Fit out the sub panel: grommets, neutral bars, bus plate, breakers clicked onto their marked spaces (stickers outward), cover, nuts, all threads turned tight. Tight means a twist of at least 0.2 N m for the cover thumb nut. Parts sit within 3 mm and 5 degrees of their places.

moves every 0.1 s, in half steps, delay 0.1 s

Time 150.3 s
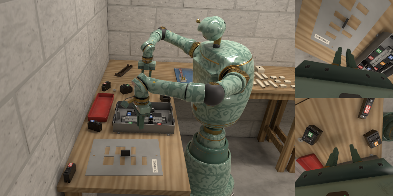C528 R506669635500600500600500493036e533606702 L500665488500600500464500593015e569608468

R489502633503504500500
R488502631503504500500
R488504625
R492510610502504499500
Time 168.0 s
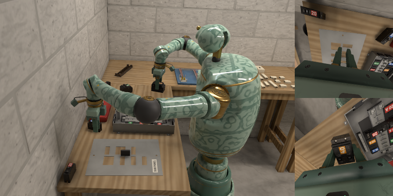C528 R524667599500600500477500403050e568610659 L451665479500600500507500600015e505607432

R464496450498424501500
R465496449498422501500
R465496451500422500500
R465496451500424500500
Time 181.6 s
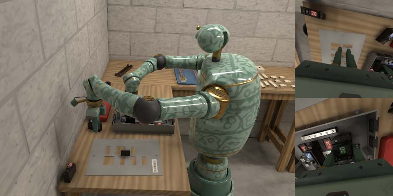C528 R486687545501600501400501499050e524626606 L451665479500600500507500600015e505607432

R498502504
R498506507
R496506508
R498504507
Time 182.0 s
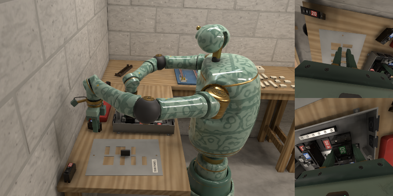C528 R486689546501600501400501499050e524627606 L451665479500600500507500600015e505607432

R498506504
R501508502
R503508500
R500508500
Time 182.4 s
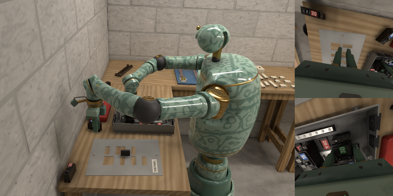C528 R485691547501600501400501499050e524628607 L451665479500600500507500600015e505607432

R500510500
R500510500
R500514500
R500514500
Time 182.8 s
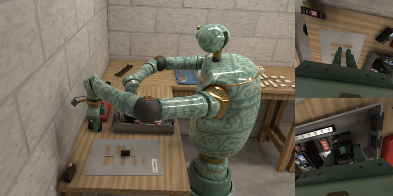C528 R486692547501600501400501499050e524629607 L451665479500600500507500600015e505607432

R500520500
R500524500
R498500501
hold
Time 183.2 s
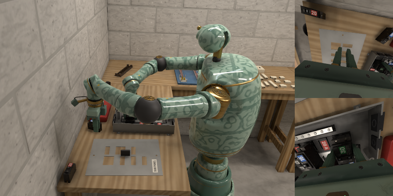C528 R486692547501600501400501499050e524629607 L451665479500600500507500600015e505607432

R499498498
hold
hold
hold
R499496498
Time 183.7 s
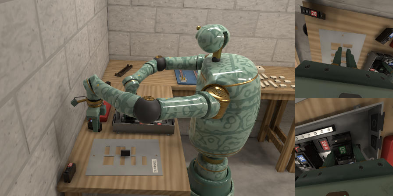C528 R486692547501600501400501499050e524629607 L451665479500600500507500600015e505607432

R499494498
hold
hold
hold
R502498499
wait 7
R500496500500500500512 L490500480499500506540
R500494500 L475502458501500512540
L460504435502500519540
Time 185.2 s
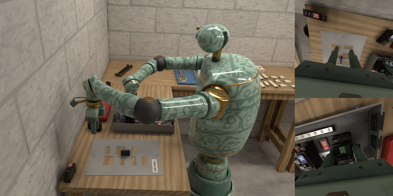C528 R485692547501600501400501499062e524629607 L449665476497600500507501600048e506608431

R500492500 L449504418502500526540
R500474500 L443504407502500529500
R502448499 L440504403503500530500
R502418503 L443508407502500529500
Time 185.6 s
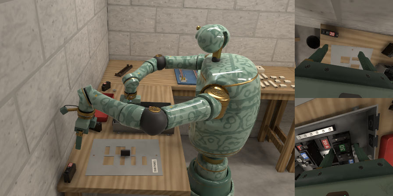C528 R485688547501600501400501499062e524627607 L437666458479598502507500600095e511612422

R500398510500502500500 L452512421501500524500
R496398534500508500500 L468524446501500517500
R491410560500514500500 L483536468499500511500
R489440590500522500500 L491540489499500506500
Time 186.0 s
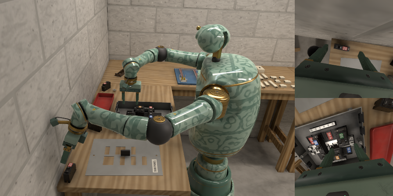C528 R485667552500600501400500503062e524615610 L428671443464593503507500600095e515617417

R484468611499526498500 L496538498
R483486622499528498500 L498528501
R483496625500530500500 L500514500
R481500623501530502500 L502504499
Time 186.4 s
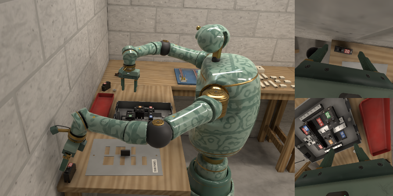C528 R481661576501600500403501523062e531610625 L427678442463593503507500600095e515620417

R481500623501530502500
R481498623502530499500 L500500500
R483498625502530499500
R481500623501528502500
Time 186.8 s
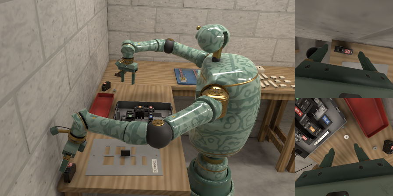C528 R477661603501600500410501544062e539610637 L427678442463593503507500600095e515621417

R482500620501528502500
R485500608501526502500
R489502590501522502500
R492514559501514502500
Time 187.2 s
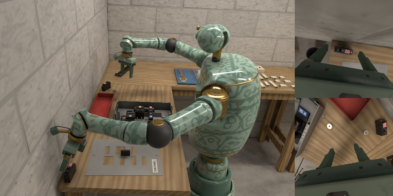C528 R474661628500600500421500562062e544610642 L427678442463593503507500600095e515621417

R496524534502508499500
R498518514
hold
R502498499501500502500
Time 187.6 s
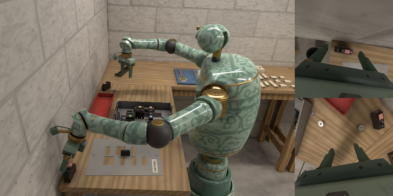C528 R473665635501600500425500566062e544612643 L427678442463593503507500600095e515621417

R502498499
hold
L501502502
L504516505501502502500
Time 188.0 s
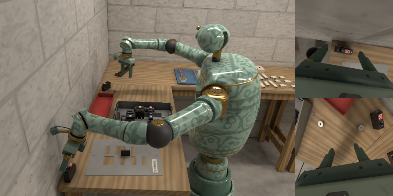C528 R473664635500600500425500566062e545612643 L427678442463593503507500600095e515621417

L505534509501504502500e500506500
L503548508
L502554503
L502548499
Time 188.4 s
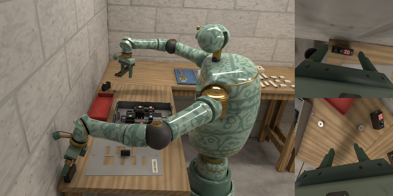C528 R473664634500600500425500566062e545612643 L427687444463593504509499600095e515622417

L502536499
L502518499
hold
hold
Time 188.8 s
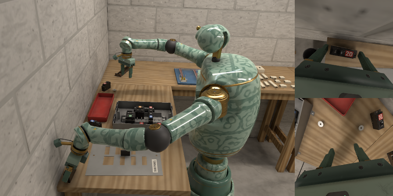C528 R473664634500600500425500566062e545612643 L428693443463593504509499600095e514626418

L501498502498500501460
L501498502498500501460
L500498500500500500460
L502498499500500500490
L503498500500500500490
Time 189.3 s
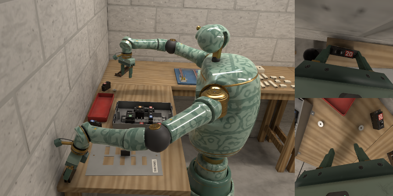C528 R473664634500600500425500566062e545612643 L427693444462593503509500600075e514626418

L510492503500500500490
L521486507
L533488510500498500500
L538494513
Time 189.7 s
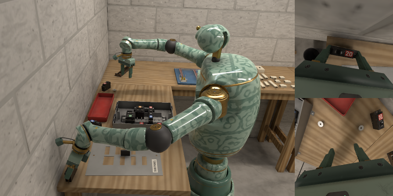C528 R473665634500600500425500566062e545612643 L430692444462593503508500600075e515625416

L530504510
L519512505
L510510503
L504502502
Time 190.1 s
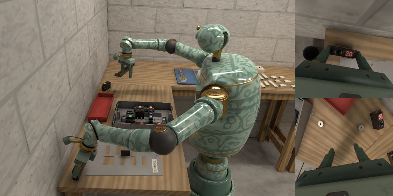C528 R473664634500600500425500566062e545612643 L436693446462593503508500600075e519625413

hold
hold
L500498500500500500513
hold
hold
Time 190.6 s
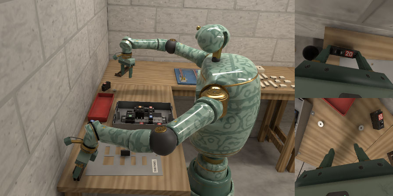C528 R473664634500600500425500566062e545612643 L436693446462593503508500600075e519625413

hold
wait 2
L502494499
L502472499
L500446500500498500500
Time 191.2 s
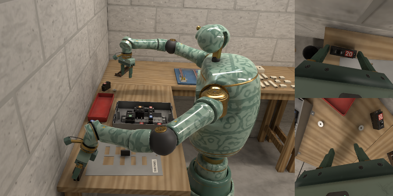C528 R473665634500600500425500566062e545612643 L436692446462593503508500600088e519625413

L502416499500490497500
L502400499501478494500e495458504
L503426498501456489500
L504464495502436483500
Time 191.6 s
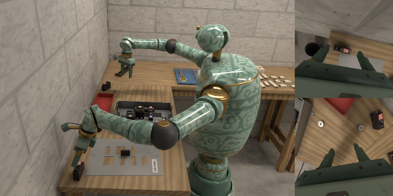C528 R473664634500600500425500566062e545612643 L436674446465594499495499600088e519619412

L504488495505426481500
L506496498507424482500
L510498500509424485500
L510496500510426487500
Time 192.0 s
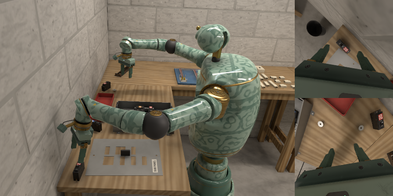C528 R473665634500600501425500566062e545612643 L437672445482598488443500582088e512614420

L510498500513432490500
L510500503514440492500
L508498501512448493500
L504498502511452494500e494486512
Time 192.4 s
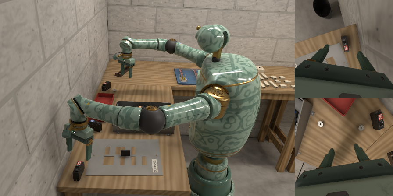C528 R473664634500600500425500566062e545612643 L439672446495600492411500545088e509613424

L497500502510452497500
L492504503512452499500
L491524502509466498500
L492540499504484499500
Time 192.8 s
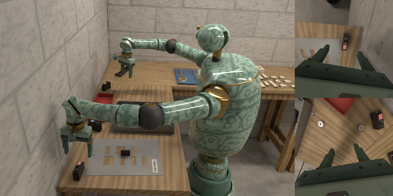C528 R473664634500600500425500566062e545612643 L438673446500600499401500512088e507611427

L496532501
L498514501
L500504500
hold
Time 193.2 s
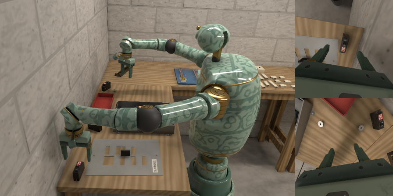C528 R473664634500600500425500566062e545612643 L437679446500600500400500508088e506614429

hold
L503500500
hold
hold
L500504500500498500460
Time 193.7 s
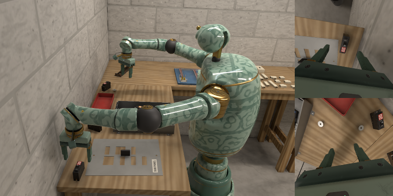C528 R473664634500600500425500566062e545612643 L437679446500600500400500508088e506614429

L500512500500498500460
L500520500500500500470
L500528500
L500540500
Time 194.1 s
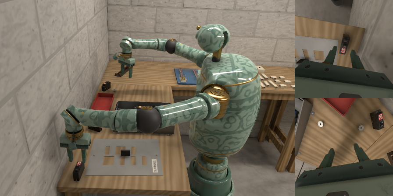C528 R473664634500600500425500566062e545612643 L437682446500600500400500507044e506616429

L500550500501500502500
L501546502
L503534500
L502518499
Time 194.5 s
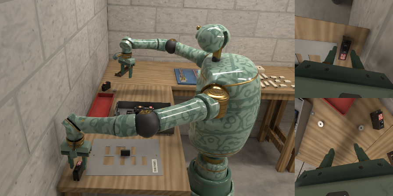C528 R473665634500600500425500566062e545612643 L437692447500600501400500507044e505621430

hold
hold
hold
L500498500500500500460
L501498502500500500460
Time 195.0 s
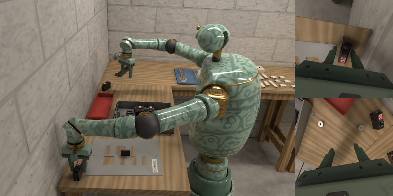C528 R473664634500600500425500566062e545612643 L437694446500600501400500507044e505622430

L503498500500500500465
hold
L502486499
L506462501
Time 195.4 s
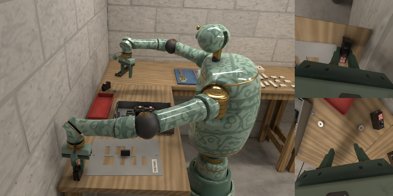C528 R473665634500600500425500566062e545612643 L437694446500600501400500507023e505622430

L510442503500502500500
L512432503500504500500
L513430507500508500500
L513432513499512498500
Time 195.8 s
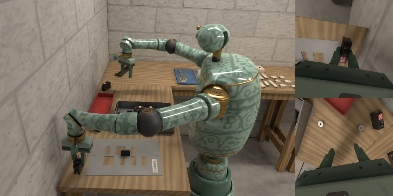C528 R473664634500600500425500566062e545612643 L439684447500600501400499509023e507617427

L517436522499518498500
L524440532500526500500
L537448545502540499500
L553460562502556499500
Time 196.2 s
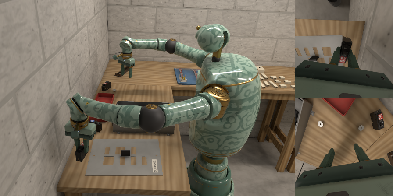C528 R473665634500600500425500566062e545612643 L442670451499600500403499523023e509611425

L566478578499568498500e513484487
L573490585499574498500
L579496588500576497500
L577498587502576499500
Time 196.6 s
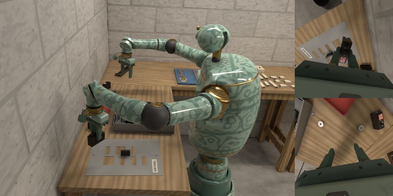C528 R473665634500600500425500566062e545612643 L456664467499600500424500566023e512607422

L580500587502578499500
L580500587500578497500
L579500588500578497500
L579500588500576497500
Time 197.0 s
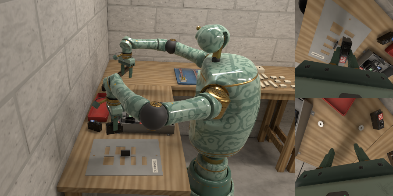C528 R473664634500600500425500566062e545612643 L473664485499600500473500596023e510608424

L579500588502576499500
L577498587502578499500
L579498586500578500500
L580498587500578500500
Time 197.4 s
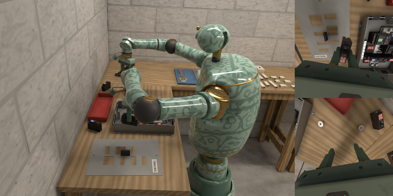C528 R473664634500600500425500566062e545612643 L489664504500600500530500595023e504607434

L579500588500576497500
L579500588500576497500
L579498586502576499500
L579498586502576499500e482520605
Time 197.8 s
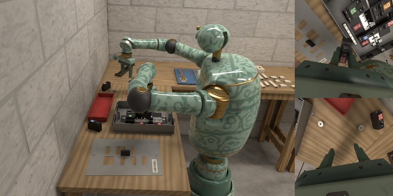C528 R473665634500600500425500566062e545612643 L506663523500600500578500563023e498608452

L574508579502572499500
L565526571502562499500
L549550553500546500500
L531578534500530500500
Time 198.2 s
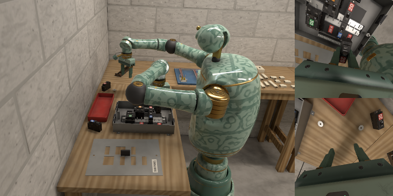C528 R473665635500600500425500566062e545612643 L522666540500600500599500515023e495613473

L515586516502516499500e505582519
L506572505e504572499
L502548499
L500526500
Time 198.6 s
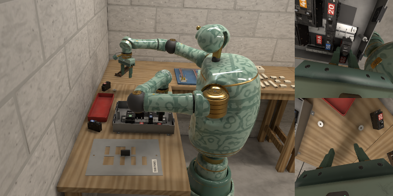C528 R473664634500600500425500566062e545612643 L526682545501600500600499499023e496628480

L500510500
hold
L500500497
hold
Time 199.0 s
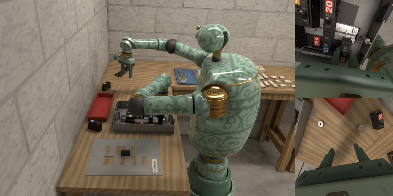C528 R473664634500600500425500566062e545612643 L526686545501600500600499500023e496631479

hold
hold
L500500503
L499504506501500502500
L499506506
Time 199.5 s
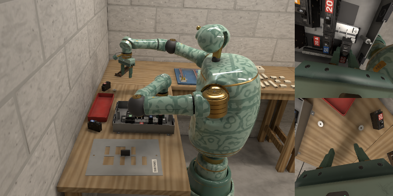C528 R473664634500600500425500566062e545612643 L526686545501600500600499500023e496631479

L498506507
L499508506
L501510502
L503510500
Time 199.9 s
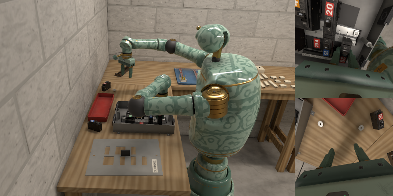C528 R473664634500600500425500566062e545612643 L525688546500600500600500500023e497632480

L502510499
L500510500
L500508500
L500510500
